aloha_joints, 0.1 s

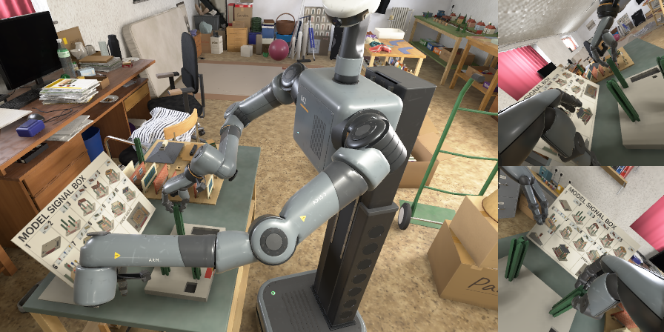R joints 38 41 -65 116 11 -91 92, 531 -75 161, 4 0 -100, 95 -30 4, 13, tips 17 33 123, 25 64 124, 6 63 124, -14 42 57. L joints 53 26 -24 47 91 -76 -76, 683 126 154, 3 -27 -96, -13 95 -27, 96, tips 17 13 122, 29 -106 123, 6 -107 125, -18 -107 121. Torso joints 736. Base. Camera 475 682 829, -20 -80 -57, -97 23 1
[0.919, 0.446, -0.410, 0.820, 1.589, -1.326, -1.327, 1.00, 0.017, 0.013, 0.122, 0.029, -0.106, 0.123, 0.006, -0.107, 0.125, -0.018, -0.107, 0.121, 0.659, 0.711, -1.135, 2.019, 0.195, -1.591, 1.605, 0.14, 0.017, 0.033, 0.123, 0.025, 0.064, 0.124, 0.006, 0.063, 0.124, -0.014, 0.042, 0.057, 0.736, 0.000, 0.000, 0.000]

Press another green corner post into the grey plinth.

[0.922, 0.445, -0.410, 0.814, 1.589, -1.326, -1.330, 1.00, 0.017, 0.013, 0.122, 0.029, -0.106, 0.123, 0.006, -0.107, 0.125, -0.018, -0.107, 0.121, 0.650, 0.709, -1.144, 2.004, 0.181, -1.574, 1.609, 0.00, 0.021, 0.063, 0.111, 0.024, 0.048, 0.119, 0.006, 0.048, 0.118, -0.013, 0.042, 0.057, 0.736, 0.000, 0.000, 0.000]
